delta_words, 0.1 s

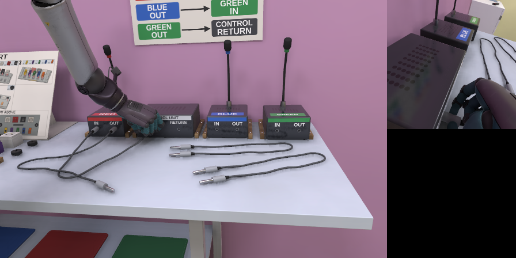R -148 309 892, 7 91 41, 99 0 -16, 1, tips 15 35 105, 19 57 108, 7 45 63, -10 43 56, -22 42 51. Base. Camera 328, -2 32 95, 100 5 0

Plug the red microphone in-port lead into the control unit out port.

R right 1 up 1 away 7 tipaway 0 close 1t505515492i502484490m500500500r500500500l500500500 B500500500
